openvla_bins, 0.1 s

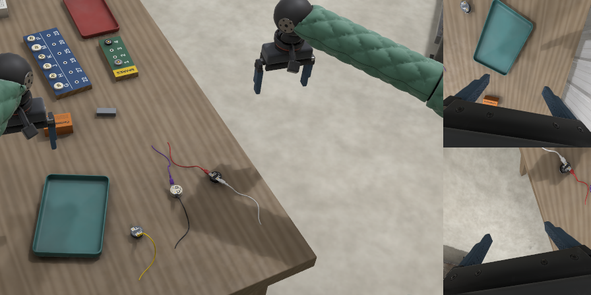R 143 -153 1704, -7 66 75, -95 18 -24, 110. L -419 0 1498, -7 66 75, -95 18 -25, 110. Camera 1347, 7 -66 -75

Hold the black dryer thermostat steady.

128 128 128 128 128 128 162 128 127 128 128 128 128 162
